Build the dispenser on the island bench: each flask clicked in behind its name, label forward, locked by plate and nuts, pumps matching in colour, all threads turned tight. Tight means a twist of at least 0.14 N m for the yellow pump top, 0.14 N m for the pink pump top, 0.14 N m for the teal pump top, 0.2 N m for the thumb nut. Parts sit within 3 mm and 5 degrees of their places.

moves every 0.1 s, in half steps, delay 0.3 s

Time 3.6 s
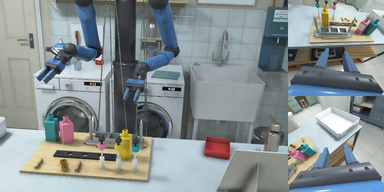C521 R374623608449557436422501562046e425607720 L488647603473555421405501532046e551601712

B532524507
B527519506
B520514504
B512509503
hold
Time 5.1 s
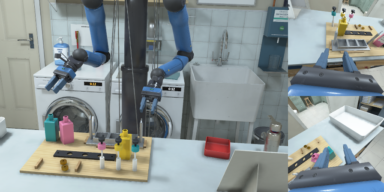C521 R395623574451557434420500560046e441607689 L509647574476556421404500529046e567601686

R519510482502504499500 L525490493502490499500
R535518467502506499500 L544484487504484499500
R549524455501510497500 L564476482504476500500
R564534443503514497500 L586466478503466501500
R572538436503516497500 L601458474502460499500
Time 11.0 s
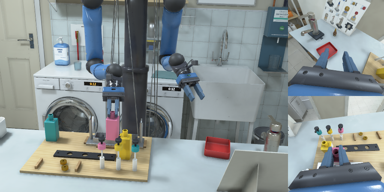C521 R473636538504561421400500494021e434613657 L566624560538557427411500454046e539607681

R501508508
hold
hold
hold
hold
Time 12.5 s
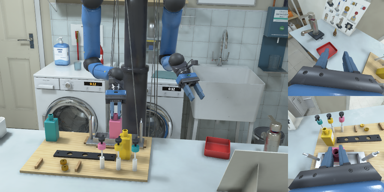C521 R474645547505561421400500494021e430613663 L566623561538557427411500454046e539607681

R498522501
R499524498
hold
hold
R497524499
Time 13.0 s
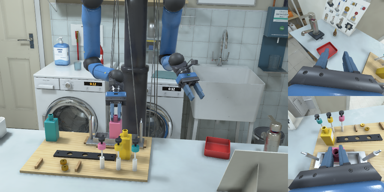C521 R474645547505560420400500494021e430613663 L566623561538557427411500454046e539607682

hold
R497526499
R499528498
R499532498
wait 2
R498516501506500500526 L493502492498496507500
R498500501 L482504488495492515500
R499498503 L467506481489486528500
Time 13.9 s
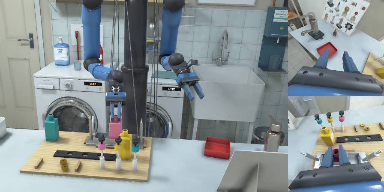C521 R474646547505559420400500494021e430613662 L566623561538557427411500454046e539607681

R499496503 L453508477484480541500
L438510472478472554500
L425512467475466563500
R501494502 L417512463473464570500
R499486503 L417514461475464574500
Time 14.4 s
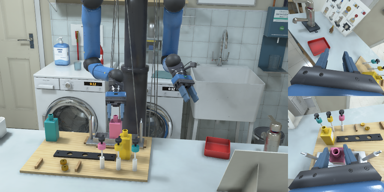C521 R474645547505561421400500493047e430613663 L557625556533558426422473444046e542608679

R492476507500502500500 L416516460478464577500
R483464513500504500500 L416516460483462577500
R467452521500510500500 L417514461485462577500
R448444526500516500500 L415512464485462577500
R425442529500520500500 L415512464487464578500
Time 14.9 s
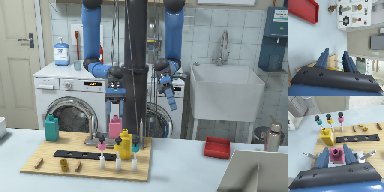C521 R472641549504562421400500495047e430613663 L535629546519559421481424438046e547611668

R409446531501524502500 L415514464492464578500
R401456532501528502500 L417514463493464578500
R394466532501530502500 L417514461496462579500
R389478534499530503500 L417512463498464578500
R387490535498528501500 L422512466500466573500
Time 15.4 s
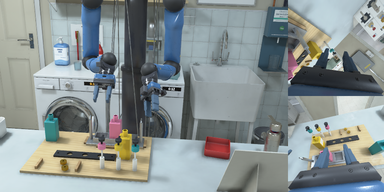C521 R451625557488562422401500515047e426611673 L509633534503558419564436457046e543613652

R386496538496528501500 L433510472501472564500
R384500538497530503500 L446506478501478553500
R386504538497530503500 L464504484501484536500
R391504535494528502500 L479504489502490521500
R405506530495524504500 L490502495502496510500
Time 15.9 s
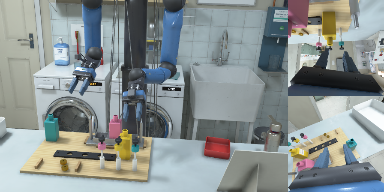C521 R423622566469561427408500538047e428609684 L490636526492556418597485481046e537613643

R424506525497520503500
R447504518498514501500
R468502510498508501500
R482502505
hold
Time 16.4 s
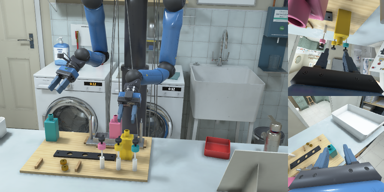C521 R397623575453558434419500558047e441606691 L486636524489556418599500487046e535612639

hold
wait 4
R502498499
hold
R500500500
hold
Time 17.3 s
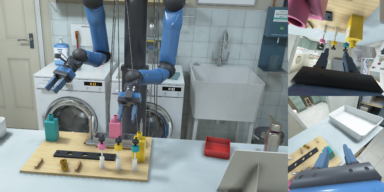C521 R395624576451557434420500560047e442606690 L486636524489556418599500487046e535612639

L502500499
L509500496503494501500
L519500495505488502500
L530498488509478501500
L539498485513472499500
L545498483515468501500
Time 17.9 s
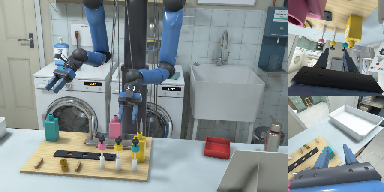C521 R395624576451557434420500560047e441606690 L487637524491557418599500490046e535612639

L543498483515468501500
L532498488511476500500
L523498493506484500500
L512498498504492499500
hold
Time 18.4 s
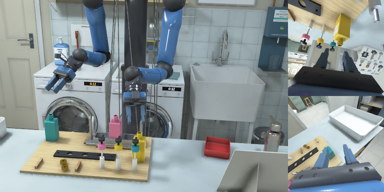C521 R395624575451557434420500560047e441606690 L498636519512566426599501516046e531611632

hold
L500508496
L503518490
L505532485501500502500
L504542481
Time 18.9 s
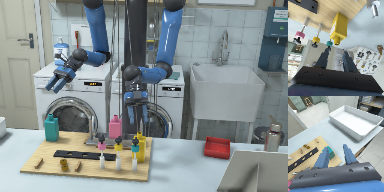C521 R395624576451557434420500560047e441606690 L500637518516568428598500521046e530610629

L504542481
L503536486
L502524493
L500512496
hold
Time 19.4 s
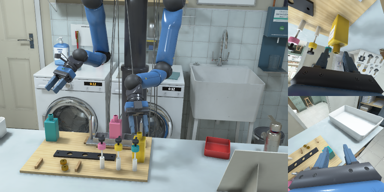C521 R395624575451557434420500560047e441606690 L501647514516568429598500522046e530610627

L500500500
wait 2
L501500502500500500460
L501500502500500500460
L500500500500500500460
hold
L500498500500500500460
hold
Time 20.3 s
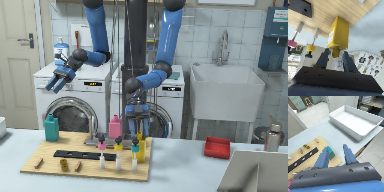C521 R395624575451557434420500560047e441606690 L502649513515568429598500521046e530610626

hold
L500500500
L500496500
L499490503500502500500
L496482506499510498500
L495474510499520498500
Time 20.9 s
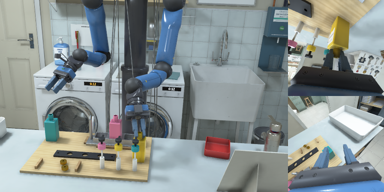C521 R395624575451557434420500560047e441606690 L501649513515568429598500521021e529610626

L492468518500532500500
L490464525500544500500
L488464530500552500500
L485468534500554500500
L482476537500556500500
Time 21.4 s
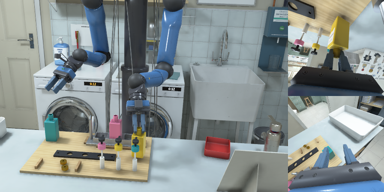C521 R395624575451557434420500560047e441606690 L500642516502568427600500502021e534611632

L480486542500558500500
L480494548500558500500
L479498551500558500500
L480500553500558500500
L480500553500556500500
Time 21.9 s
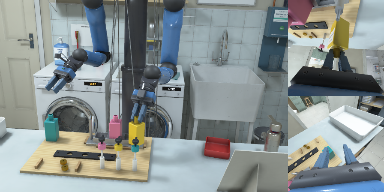C521 R395624576451557434420500560047e441606690 L496636526468568435590500456021e538612639

L480500553500556500500
L481502550500554500500
L484506541500546500500
L488510530500534500500
L495510519500520500500
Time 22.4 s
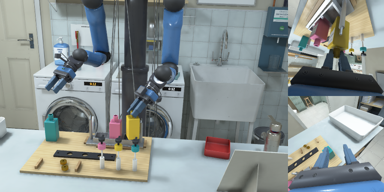C521 R395624576451557434420500560047e441606690 L490636542437568463550500413021e540613640

L497508510502510499500
L500504504
L500502500
hold
hold
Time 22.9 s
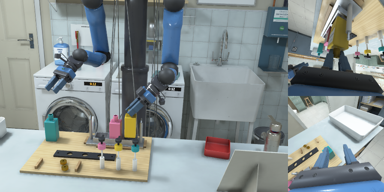C521 R395624575451557434420500560047e441606690 L488638548430568479529500404021e540612638

hold
L500502500
L500508500
L500516500
L500522500
L500528500497500499500
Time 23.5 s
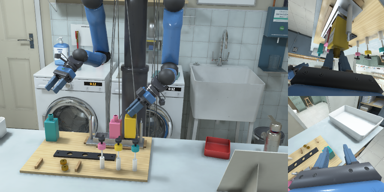C521 R395624575451557434420500560047e441606690 L488639548430568479528500404021e540612638

L500532500
L500524500500500500500
L502518499
L502520499
L502524499
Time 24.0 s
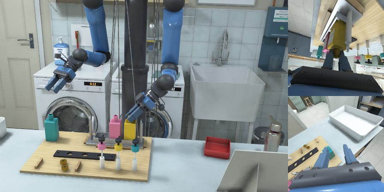C521 R395623576451557434420500560047e441606690 L487645548430568479528499404021e540612639

L500528500
L499530498
L502530499
hold
hold
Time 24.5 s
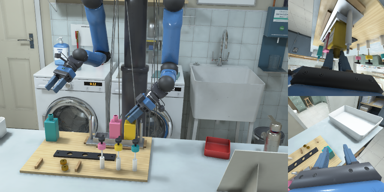C521 R395623576451557434420500560047e441606690 L487646548429567479528499404021e540612638

hold
R502496493498502494500 L502514499501498497525
R503490492496504484500 L502502499
R505480492493506471500 L502500499
R504472494489508459500 L502498499
R502470489487512445500
